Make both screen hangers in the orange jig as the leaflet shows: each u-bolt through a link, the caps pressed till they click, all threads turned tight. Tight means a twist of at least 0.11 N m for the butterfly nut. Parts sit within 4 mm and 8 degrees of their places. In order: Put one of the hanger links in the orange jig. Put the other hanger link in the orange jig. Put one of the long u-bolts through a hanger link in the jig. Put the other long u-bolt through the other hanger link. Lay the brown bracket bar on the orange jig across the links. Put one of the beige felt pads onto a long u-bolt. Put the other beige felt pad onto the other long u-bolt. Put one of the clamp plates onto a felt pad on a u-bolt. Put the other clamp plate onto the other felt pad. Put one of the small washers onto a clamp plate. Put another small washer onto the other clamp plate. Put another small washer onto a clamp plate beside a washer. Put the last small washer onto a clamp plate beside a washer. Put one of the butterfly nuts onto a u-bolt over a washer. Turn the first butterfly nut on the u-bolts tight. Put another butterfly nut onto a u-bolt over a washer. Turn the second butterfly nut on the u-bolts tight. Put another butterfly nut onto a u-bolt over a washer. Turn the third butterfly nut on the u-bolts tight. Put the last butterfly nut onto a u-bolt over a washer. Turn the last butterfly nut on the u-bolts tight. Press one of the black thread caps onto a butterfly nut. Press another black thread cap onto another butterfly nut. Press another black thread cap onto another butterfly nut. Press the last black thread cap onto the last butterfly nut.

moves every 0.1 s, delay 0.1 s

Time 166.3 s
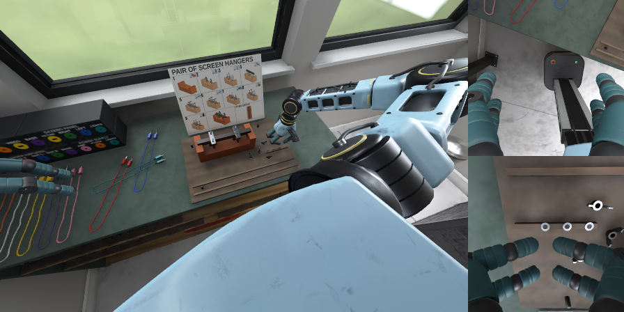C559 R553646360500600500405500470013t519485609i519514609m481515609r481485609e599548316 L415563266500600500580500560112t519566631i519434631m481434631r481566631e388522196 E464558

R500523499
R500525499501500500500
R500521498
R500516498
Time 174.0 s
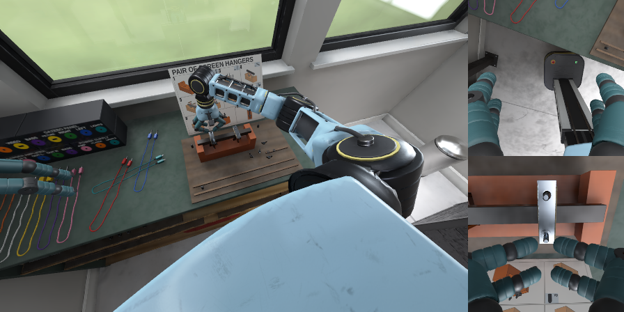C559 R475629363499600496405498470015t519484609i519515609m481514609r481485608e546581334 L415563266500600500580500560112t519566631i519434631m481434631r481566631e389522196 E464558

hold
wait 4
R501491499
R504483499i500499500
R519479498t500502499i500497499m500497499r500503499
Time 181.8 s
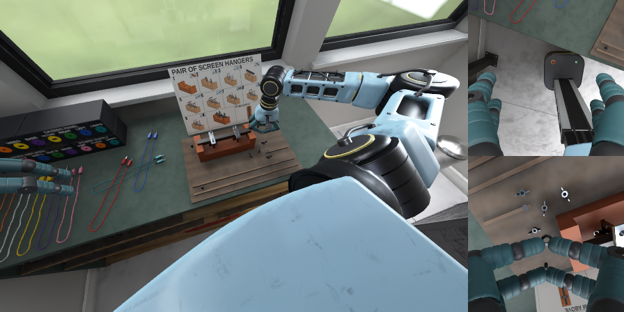C559 R525623359500600502401500516002t519492609i519510610m481506607r481494607e592560322 L415563266500600500580500559112t519566631i519434631m481434631r481566631e388522196 E464558

R440494503501539500500
R452497501502530501500
R470498499502519501500
Rt500504498i500492494
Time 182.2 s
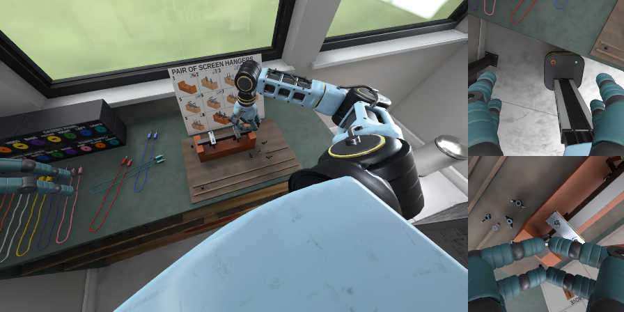C559 R509622360501600502413500550002t519492609i519510610m481506607r481494607e579572328 L415563266500600500580500559112t519566631i519434631m481434631r481566631e389521196 E464558

hold
hold
hold
hold
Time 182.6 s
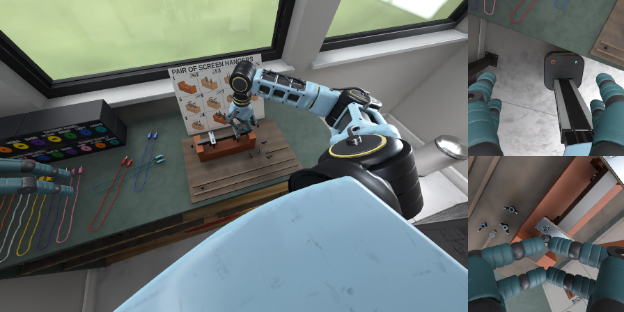C559 R508622360501600503415499553002t519491609i519510609m481506607r481494607e578573329 L415563266500600500580500560112t519566631i519434631m481434631r481566631e388522196 E464558

hold
R501507500498500500500
R502513500496500501500
R502517500
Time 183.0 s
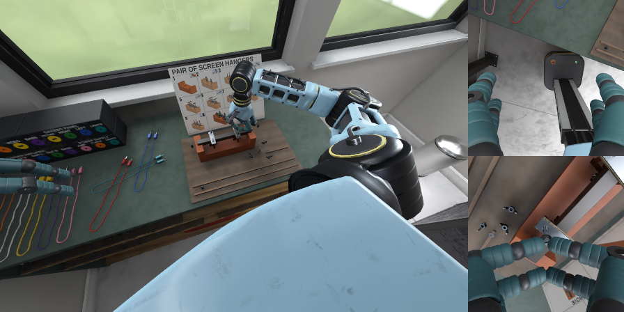C559 R508623360501600502415499553002t519491609i519509609m481506607r481494607e578573329 L415563266500600500580500559112t519566631i519434631m481434631r481566631e389522196 E464558

R501515500
R501512499499500500500
R500508499
hold
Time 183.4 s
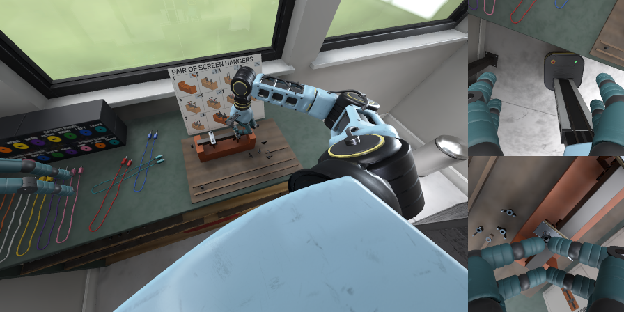C559 R508628360500600499415501553002t519491609i519509609m481506607r481494607e577574328 L415563266500600500580500560112t519566631i519434631m481434631r481566631e389522196 E464558

hold
hold
hold
Rt500503498i500494495m500497498r500503498
Rt500501499i500498498m500499499r500501499
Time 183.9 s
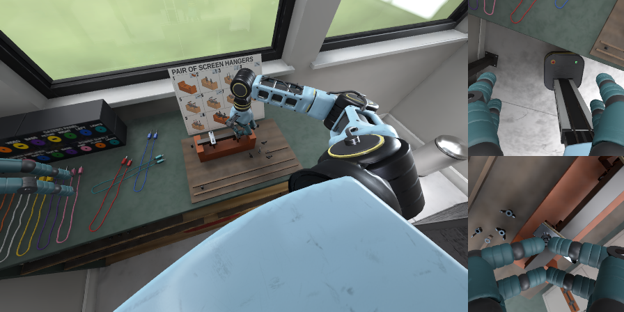C559 R508629360500600499415501553002t519491609i519509609m481506607r481494607e577575328 L415563266500600500580500560112t519566631i519434631m481434631r481566631e389522196 E464558

Rt500499500i500501500m500501500r500499500
Rt500497500i500504500m500503500r500497500
Rt500494500i500506500m500505500r500495500
Rt500493500i500506500m500508501r500492501
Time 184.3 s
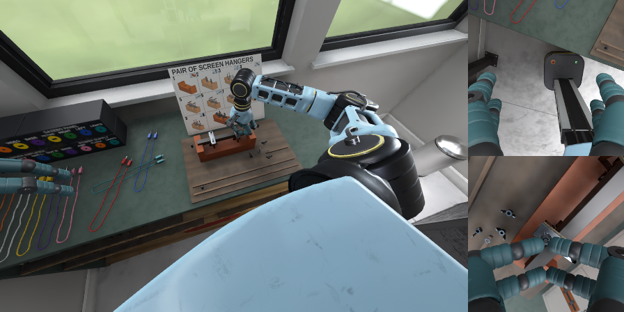C559 R508629360500600499415501553005t519490609i519511609m481508608r481492608e577575328 L415563266500600500580500560112t519566631i519434631m481434631r481566631e389522196 E464558

Rt500495500
Rm500505501r500495501
hold
hold
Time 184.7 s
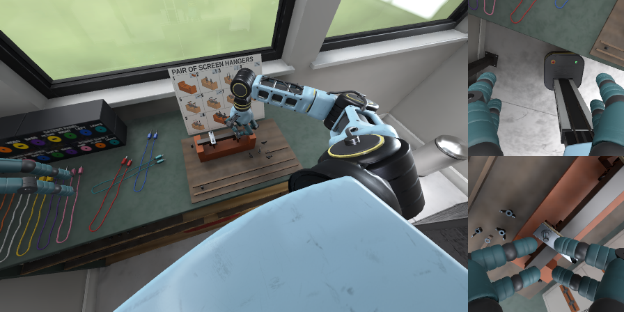C559 R508629360500600499415501553016t519484609i519516609m481515609r481485609e577575328 L415563266500600500580500560112t519566631i519434631m481434631r481566631e389522196 E464558

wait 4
R501491499
R504484499500499500500t500501500i500499500
R517488497500492500500t500502499i500497498m500497499r500503499
R534499494500485500500t500501500i500499500m500500501r500500501
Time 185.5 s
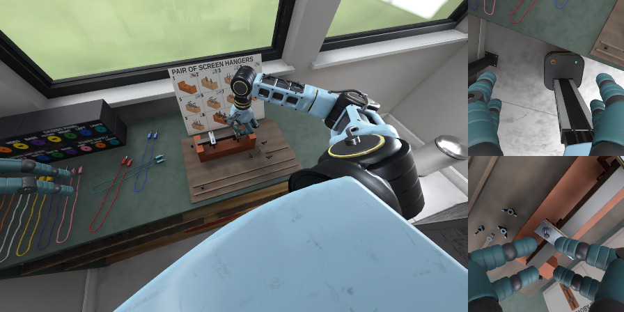C559 R508626360500600499415501553016t519484609i519516609m481515609r481485609e578574328 L415563266500600500580500560112t519566631i519434631m481434631r481566631e389522196 E464558

R550513491500477500500t500502499i500497499m500497499r500503499
R560522490500473500500t500500501i500500501m500500501r500500501
R563527489500472500500
R561527490500472500500
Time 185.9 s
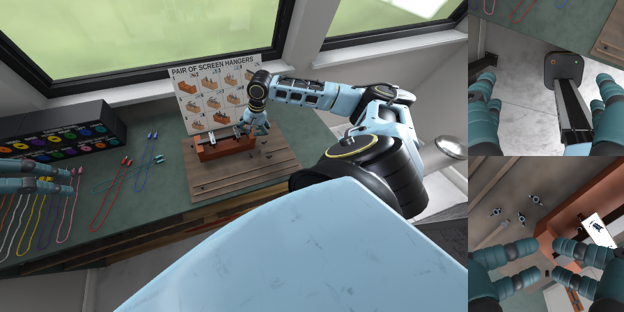C559 R523630358500600500405500532012t519485609i519514609m481514609r481486609e588566324 L415563266500600500580500560112t519566631i519434631m481434631r481566631e388522196 E464558

R552523491500476500500
R540517493500482500500t500500499
R525510495501489500500
R513505497
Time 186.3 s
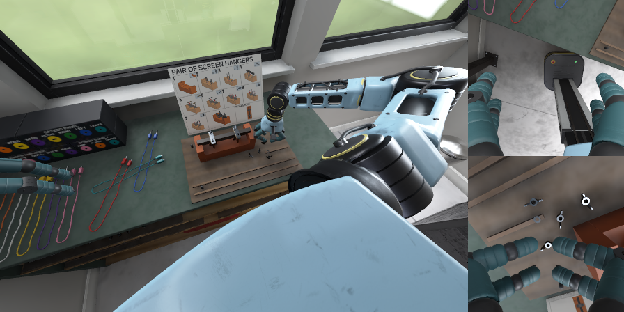C559 R539638356500600500400500506013t519485609i519514609m481514609r481486609e597551318 L415563266500600500580500560112t519566631i519434631m481434631r481566631e388522196 E464558

hold
hold
hold
hold
R500508499
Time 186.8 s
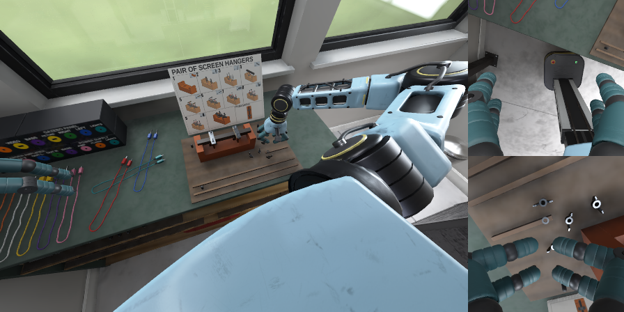C559 R541638356500600500400500504013t519485609i519514609m481514609r481486609e598549317 L415563266500600500580500559112t519566631i519434631m481434631r481566631e388522196 E464558

R500518499
R501530499
R501537499
R501537499500500500500
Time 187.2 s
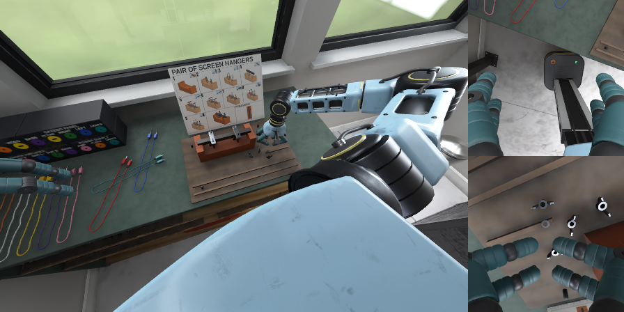C559 R541646356500600500400500504013t519485609i519514609m481514609r481486609e597554318 L415563266500600500580500560112t519566631i519434631m481434631r481566631e388522196 E464558

R500533498
R500525498
R500517498
R500509499
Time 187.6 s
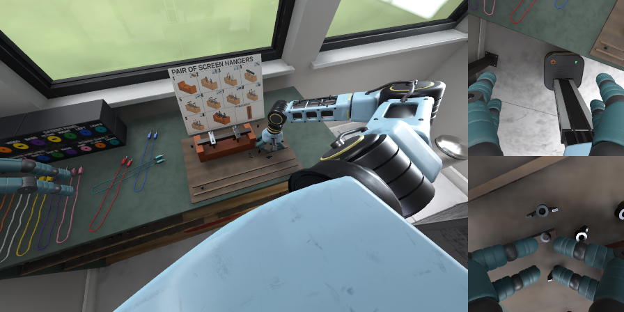C559 R541655356500600500400500504013t519485609i519514609m481514609r481486609e595560319 L415563266500600500580500560112t519566631i519434631m481434631r481566631e388522196 E464558

hold
hold
hold
Rt500504501i500496501m500495500r500505500
hold
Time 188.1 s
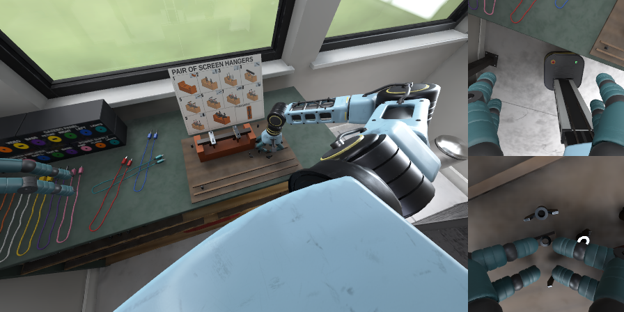C559 R541656356500600500400500504013t519485608i519514609m481514609r481486609e595561319 L415563266500600500580500560112t519566631i519434631m481434631r481566631e388522196 E464558

Rt500504501i500495501m500495500r500505500
Rt500505500i500495500m500495499r500505499
Rt500505500i500495500m500495500r500505500
Rt500505500i500495500m500495500r500505500
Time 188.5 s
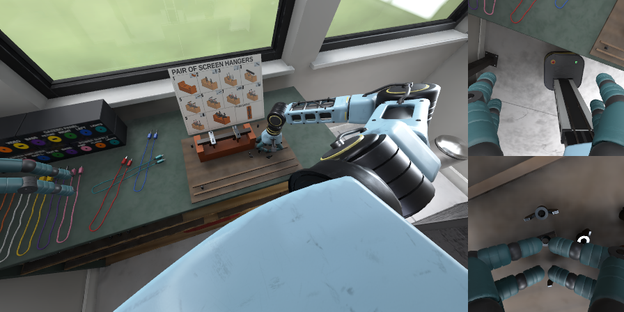C559 R541656356500600500400500504004t519490609i519510609m481509609r481491609e595561319 L415563266500600500580500560112t519566631i519434631m481434631r481566631e388522196 E464558

Rt500500499i500499500m500500499r500500499
Rt500502498i500497497m500498497r500502497
Rt500503496i500494495m500496495r500504495
Rt500504497m500494495r500505495
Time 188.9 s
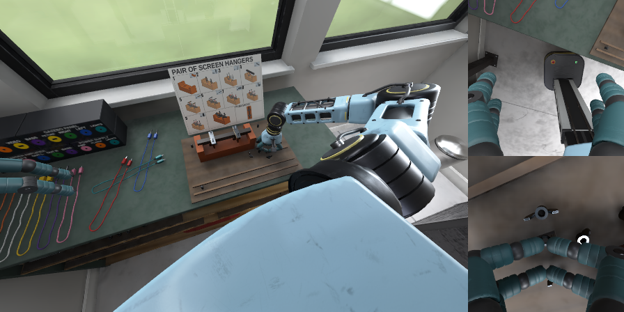C559 R541656356500600500400500504002t519491609i519508609m481507608r481493608e595561319 L415563266500600500580500560112t519566631i519434631m481434631r481566631e388522196 E464558

Rm500495497r500505497
R501501499
hold
hold
R501502499
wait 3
R501497499
R501490499
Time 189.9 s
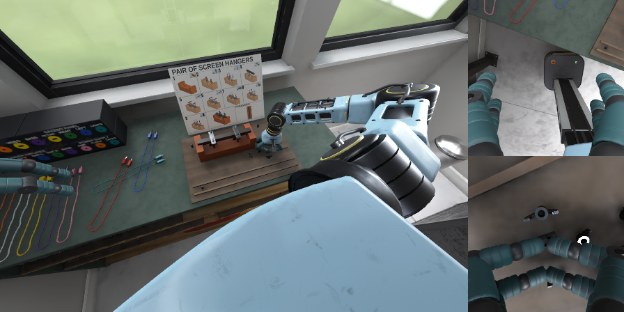C559 R541656356500600500400500504002t519491608i519509608m481506608r481494608e595561319 L415563266500600500580500560112t519566631i519434631m481434631r481566631e388522196 E464558

R501477499
R500462499
R499446499
R497435499
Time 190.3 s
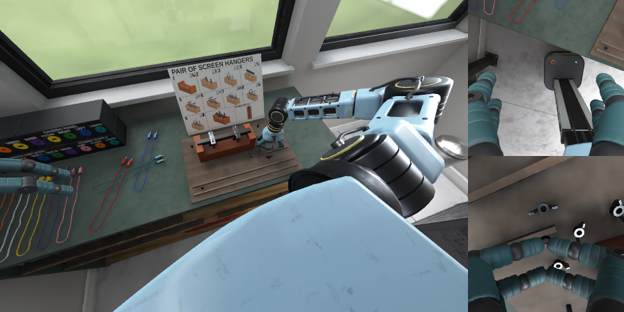C559 R541649356500600500400500504002t519491608i519509609m481506608r481494608e596557318 L415563266500600500580500559112t519566631i519434631m481434631r481566631e388522196 E464558

R489431498499503500500
R476433497499506500500
R457449496499511500500
R441466496499515501500
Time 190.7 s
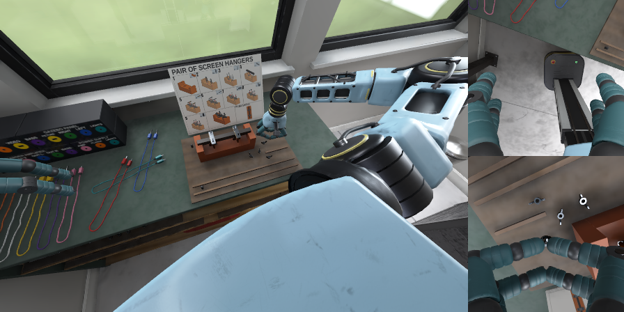C559 R535626356500600500400500510002t519491608i519509609m481506608r481494608e597549318 L415563266500600500580500560112t519566631i519434631m481434631r481566631e388522196 E464558

R430483496499518501500e460567528
R424492496499519501500
R421496495499520501500
R421497494500520501500
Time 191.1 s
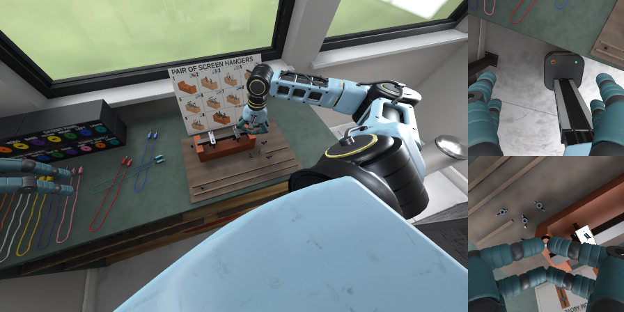C559 R516623355499600499404500526002t519491608i519509609m481506608r481494608e589564324 L415563266500600500580500559112t519566631i519434631m481434631r481566631e388521196 E464558

R422498494500519501500
R426499494500518501500
R437499495500516501500t500503499i500493495
R451499496500512501500
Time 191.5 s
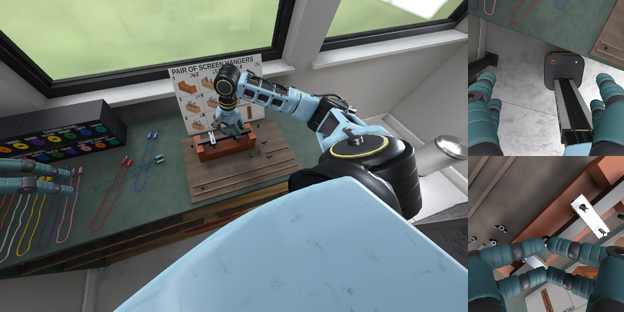C559 R490622353498600498412500547001t519491608i519509609m481506608r481494608e563581331 L415563266500600500580500559112t519566631i519434631m481434631r481566631e389521196 E464558

R470499497501508500500
hold
Rt500505497
R499500499500500501500
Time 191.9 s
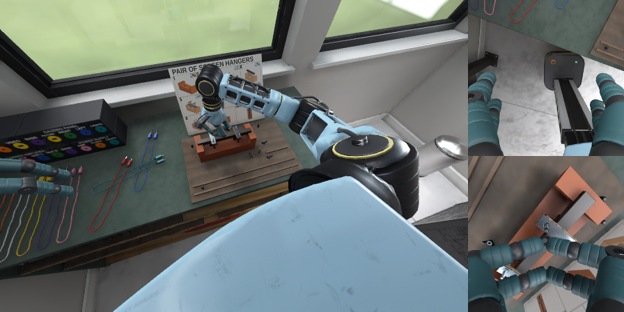C559 R483622353499600499415500553001t519490610i519508608m481506608r481494608e556582332 L415563266500600500580500559112t519566631i519434631m481434631r481566631e389521196 E464558

R500500499500500501500
hold
R500501499499500500500
R500507499496500497500
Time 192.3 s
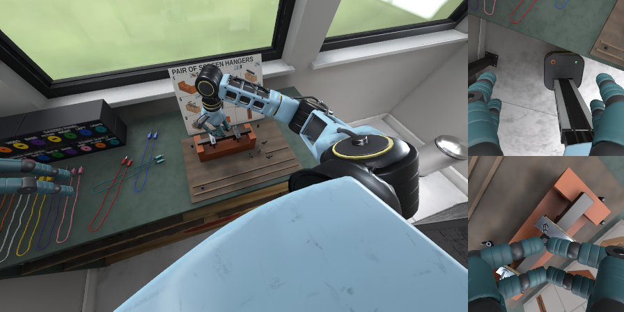C559 R482622353498600498415499553001t519490610i519508608m481506608r481494608e555582332 L415563266500600500580500560112t519566631i519434631m481434631r481566631e389522196 E464558

R500513500492500494500
R500516500492500493500
R501515500
R500512499
